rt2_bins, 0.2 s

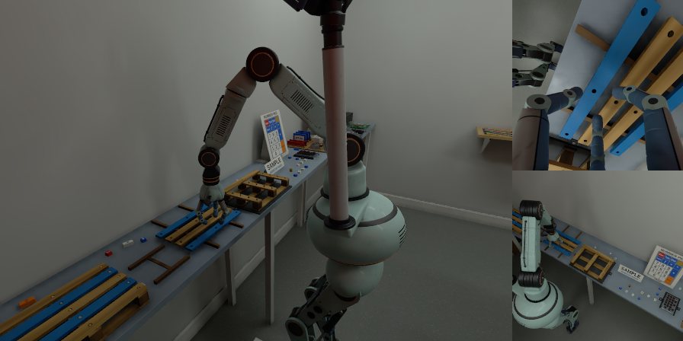R 371 237 858, 1 1 -100, 100 2 1, 51, tips 0 -34 146, 29 16 146, -29 17 146. Base. Camera -295 965 1433, 51 -78 -37, -84 -54 -2

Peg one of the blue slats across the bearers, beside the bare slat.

0 128 128 113 128 128 130 163 128 128 128 128 128 128 128 128 128 128 128 128
